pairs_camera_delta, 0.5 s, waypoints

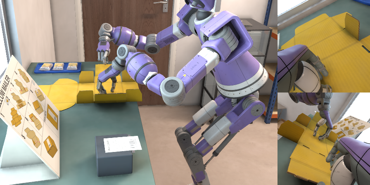R -181 -148 1711, 1 99 12, -5 12 -99, 30, tips 16 15 107, 16 77 107, 6 44 75, -10 40 66. L -146 -11 1487, 6 81 58, 99 -14 9, 20, tips 15 -29 125, 21 -64 125, 4 -64 125, -12 -66 122. Base. Camera 1480, 2 -90 -44

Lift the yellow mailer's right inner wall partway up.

R: position x=+4 y=-8 z=-47 rotation rx=-15.9 ry=+0.5 rz=-2.2 grip=-7 thumb thumb_x=+2 thumb_y=+5 thumb_z=-2 index index_x=+0 index_y=+0 index_z=+1 middle middle_x=+0 middle_y=+0 middle_z=+0 ring ring_x=+0 ring_y=+0 ring_z=-1 | L: position x=+3 y=+15 z=+10 rotation rx=+1.2 ry=+1.2 rz=-1.4 grip=+7 thumb thumb_x=+0 thumb_y=+0 thumb_z=+0 index index_x=+0 index_y=+0 index_z=+0 middle middle_x=+1 middle_y=-15 middle_z=+6 ring ring_x=-1 ring_y=-7 ring_z=+2 | base forward=+0 left=+0 turn_left=+0.1
